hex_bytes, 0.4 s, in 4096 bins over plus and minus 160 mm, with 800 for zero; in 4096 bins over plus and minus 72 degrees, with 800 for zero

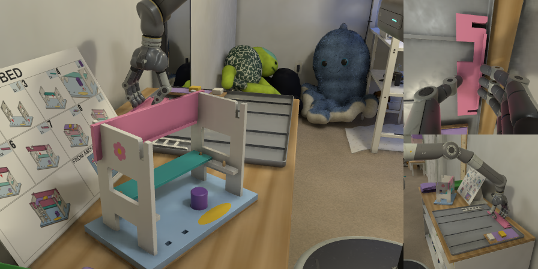R -175 386 1207, -12 99 -1, -96 -12 25, 35, tips 0 -30 176, 30 28 178, 0 28 178, -30 28 178. Base. Camera 429, 0 39 92, 100 -1 0

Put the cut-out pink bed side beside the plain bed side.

80E81771C8057F87F8DE4800800800800800800800800800800800800800800800
